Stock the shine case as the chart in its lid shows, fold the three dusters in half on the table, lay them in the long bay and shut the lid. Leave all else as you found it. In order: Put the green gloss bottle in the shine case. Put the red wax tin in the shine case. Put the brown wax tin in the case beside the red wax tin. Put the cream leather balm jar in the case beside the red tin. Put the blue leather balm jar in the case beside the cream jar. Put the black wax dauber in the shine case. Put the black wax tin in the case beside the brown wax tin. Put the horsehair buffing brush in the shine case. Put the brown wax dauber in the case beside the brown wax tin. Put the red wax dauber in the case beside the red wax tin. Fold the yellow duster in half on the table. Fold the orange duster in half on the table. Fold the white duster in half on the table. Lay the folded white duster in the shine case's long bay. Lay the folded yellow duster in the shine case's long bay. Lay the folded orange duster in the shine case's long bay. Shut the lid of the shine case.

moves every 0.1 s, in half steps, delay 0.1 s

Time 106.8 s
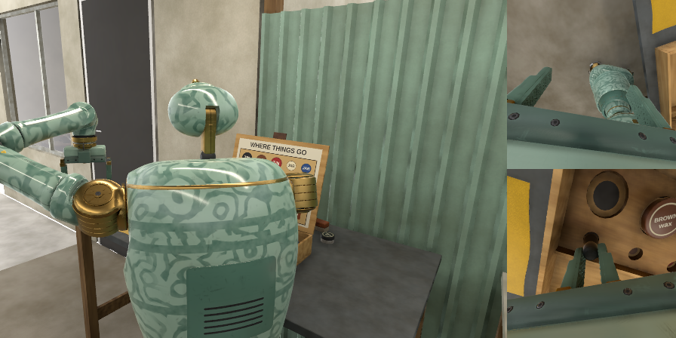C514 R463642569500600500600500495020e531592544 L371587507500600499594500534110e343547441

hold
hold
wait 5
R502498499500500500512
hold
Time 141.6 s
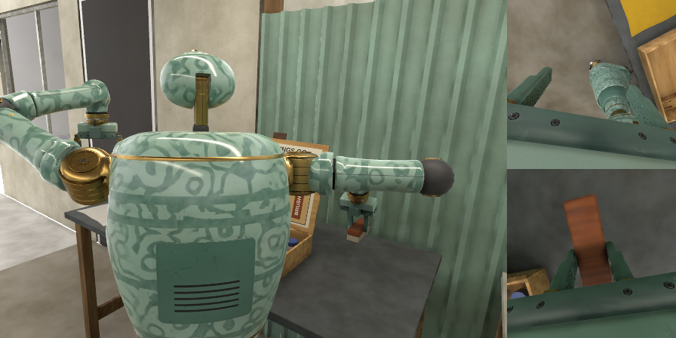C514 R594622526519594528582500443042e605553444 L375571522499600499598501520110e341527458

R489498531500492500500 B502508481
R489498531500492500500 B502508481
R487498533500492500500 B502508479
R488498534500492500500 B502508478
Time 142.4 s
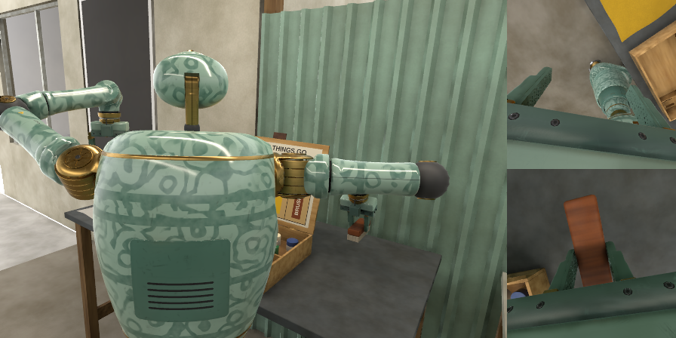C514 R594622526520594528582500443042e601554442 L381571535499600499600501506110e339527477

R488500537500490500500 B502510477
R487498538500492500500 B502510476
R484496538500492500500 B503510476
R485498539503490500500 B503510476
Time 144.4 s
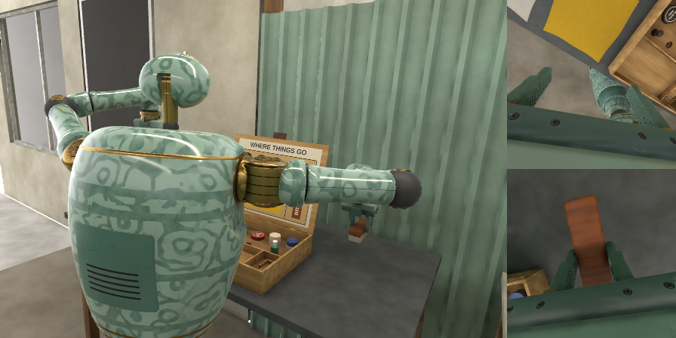C514 R595622526520594528582500442042e585559438 L404571565499600500595501470110e344528525

R487498538502490499500 B503510476
R487500538500490500500 B503509476
R487498538500492500500 B503509476
R488498537500492500500 B503509477
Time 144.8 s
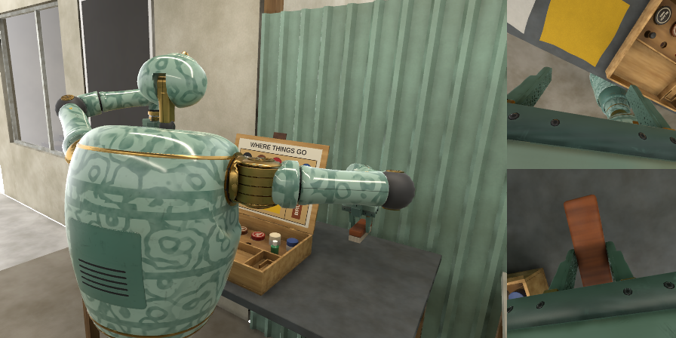C514 R595622525520594528582500442042e580560438 L411571571499600500593501463110e348528537

R487498535500490500500 B502509478
R487498535502490499500 B502509478
R487498533502492499500 B502509478
R487498533500492500500 B502509479
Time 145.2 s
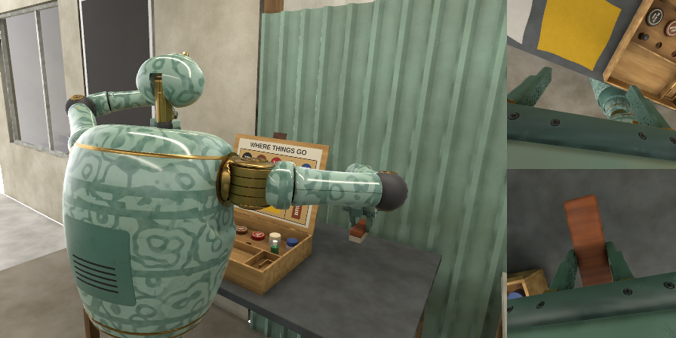C514 R595622525520594528582500443042e577560438 L416571574499600500590501457110e351528543

R487498533500492500500 B503508480
R489498531500492500500 B503508480
R490498530500492500500 B502508480
R490498530502494499500 B502508481
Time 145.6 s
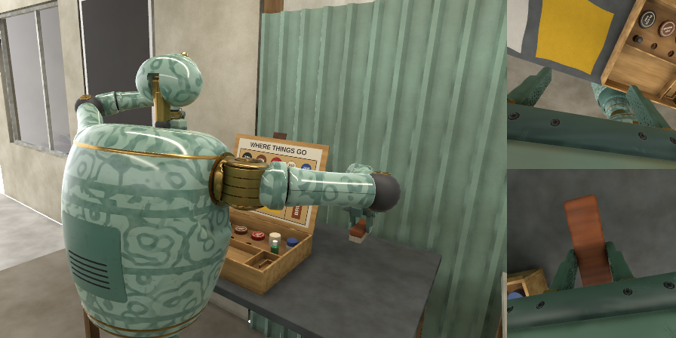C514 R596622525520594527582500442042e573561438 L422571578499600500588501452110e355528551

R489496529502494499500 B502507483
R489498529500494500500 B502507483
R490498526500494500500 B502506484
R491498525500494500500 B502506484
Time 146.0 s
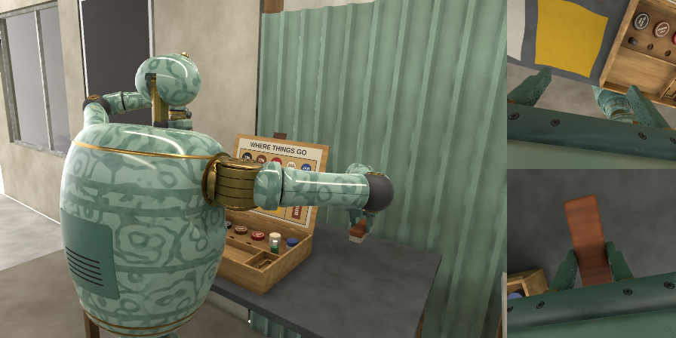C514 R596622525520594527581500442042e569562439 L427571581499600500585501447110e359528558

R493498523500494500500 B501506485
R493498521500494500500 B501506486
R492498519502494499500 B502505487
R492498519 B502505488
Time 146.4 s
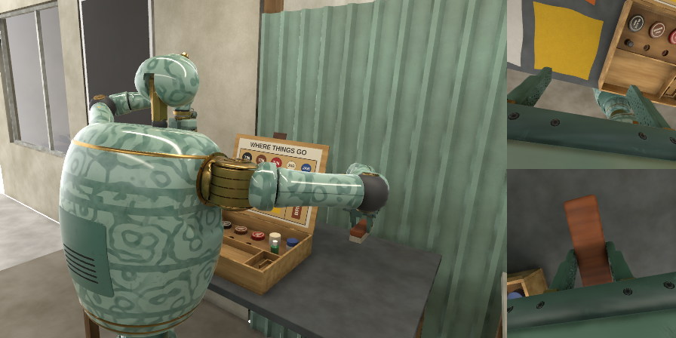C514 R596622525520594527581500442042e567562439 L431571583499600500583501444110e362528562

R495500519500496500500 B501505489
R493498518500496500500 B501504489
R493496513500496500500 B501504490
R495498514500496500500 B501504491
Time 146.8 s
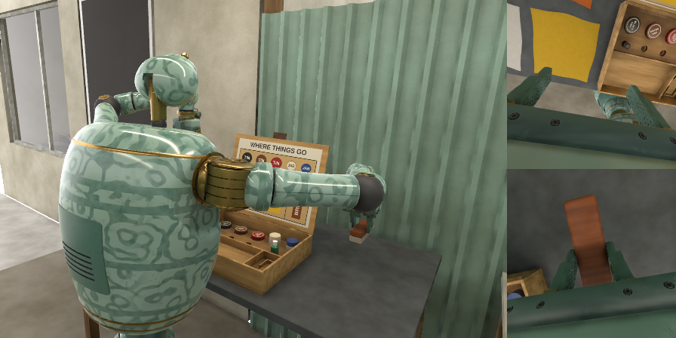C514 R596622525520594528581500442042e564562440 L434571584499600500581501441110e364528566

R497498512500496500500 B501503492
R496498511 B501503493
R496498508502498499500 B500502494
R498498507 B500502495
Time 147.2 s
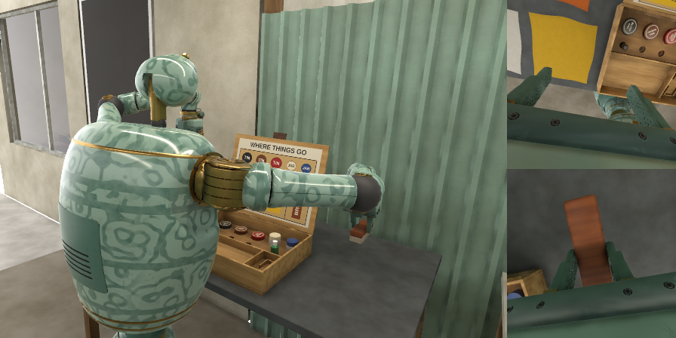C514 R596622525520594527581500442042e563563440 L436571585499600500579501439110e366528569

R496496505500498500500 B500502496
Re499492506 B501501497
R498498504
B500501499
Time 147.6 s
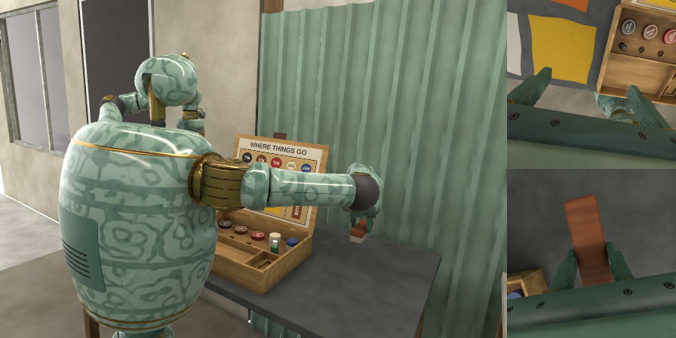C514 R596622525520594528581499442042e562562440 L437571586499600500579501438110e367528570

hold
hold
hold
hold
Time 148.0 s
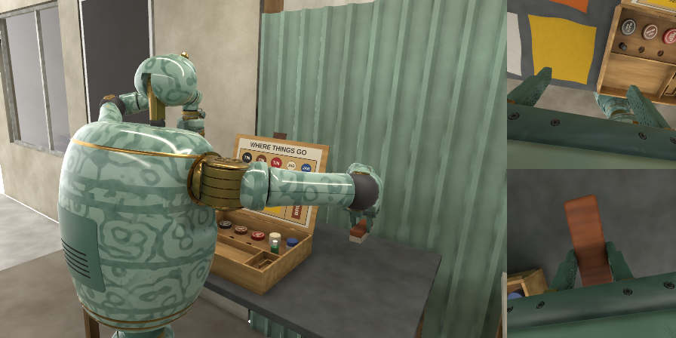C514 R596622525520594527581500442042e562562441 L437571586499600500578501438110e367528570

hold
hold
R488498494
R476500488
R465500484
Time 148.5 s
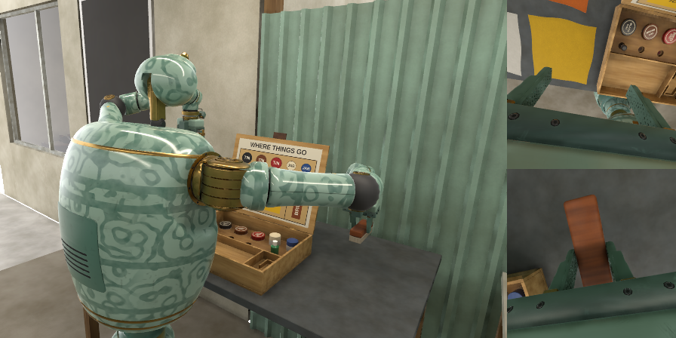C514 R594622524520594527581500442042e562562439 L437571586499600500578501438110e367528570

R454498483
R443500478
R435502475
R427502471
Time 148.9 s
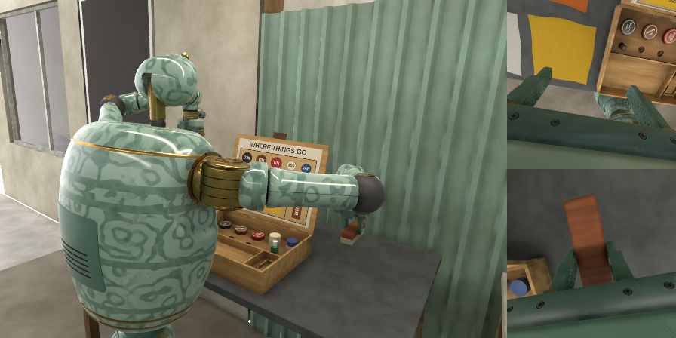C514 R584623520521594528581499441042e563561432 L437571586499600500578501438110e367528570

R422500467
R419502467
R417502468
R417502468
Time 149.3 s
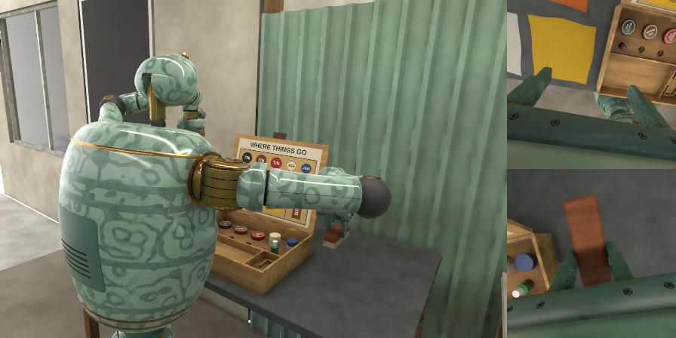C514 R567623513521594528581499441042e563561425 L437571586499600500578501438110e367528570

R419502467
R417502468501498502500e500494490
R417502468
R417502468
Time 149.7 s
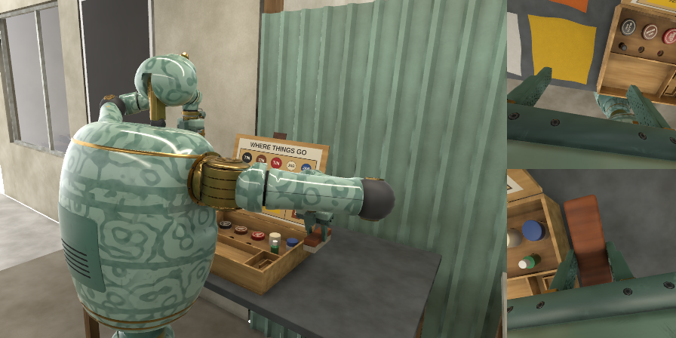C514 R552624507520594528581500442042e563560423 L437571586499600500578501438110e367528570

R417504468
R423504469
R431502473
R439500476
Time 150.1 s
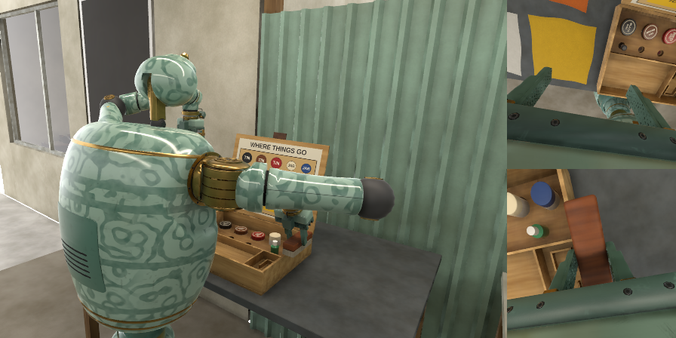C514 R535624500520594529581500442042e563561424 L437571586499600500578501438110e367528570

R450500481
R461502485
R470500488
R484500492
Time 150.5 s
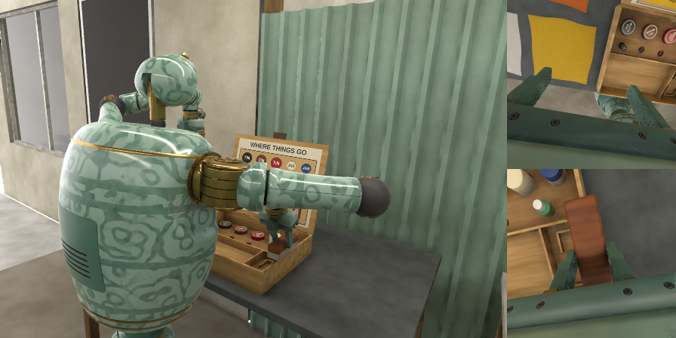C514 R524625496520594528582500442042e563561429 L437571586499600500578501438110e367528570

hold
hold
hold
R490500503
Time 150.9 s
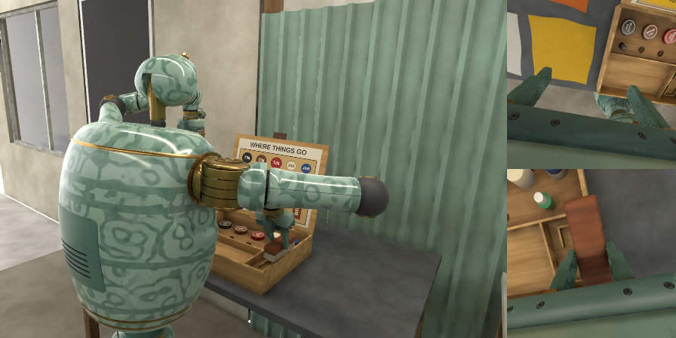C514 R522625495520594528582500442042e563561430 L437571586499600500578501438110e367528570

R478502507
R469506512
R464510515
R459514516501500502500
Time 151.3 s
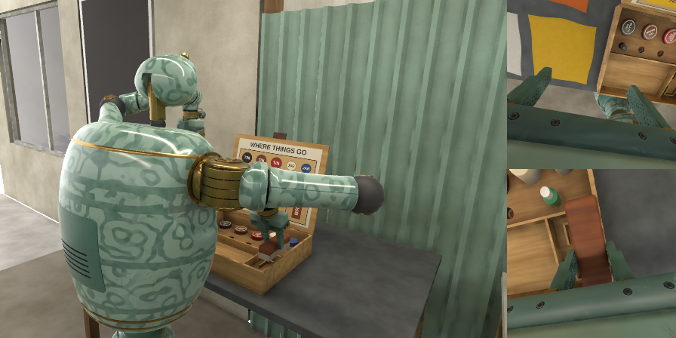C514 R516626497520594528582500442042e562563438 L437571586499600500578501438110e367528570

R458520515
R467534510
R481544505
R492546499
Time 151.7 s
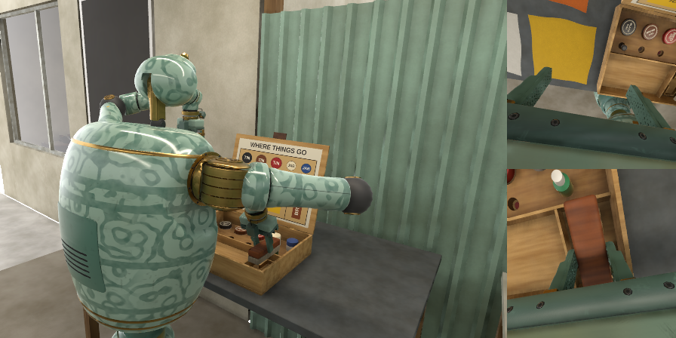C514 R510632499520594528581500442042e560566446 L437571586499600500578501438110e367528570

R498542497
R499534496500500500500
R498524497
R499512498
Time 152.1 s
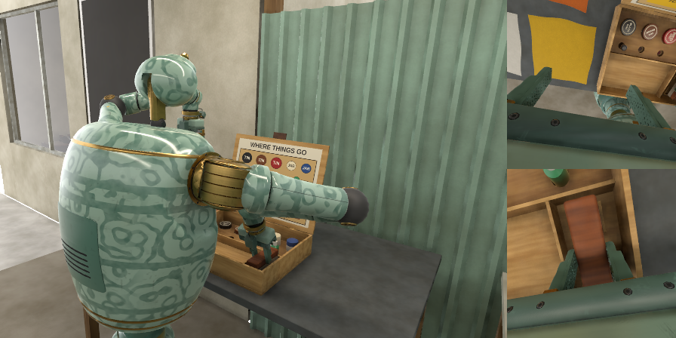C514 R509641499519594528581501442042e559573446 L437571586499600500578501438110e367528570

hold
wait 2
R499500498
R500506500
R500510500
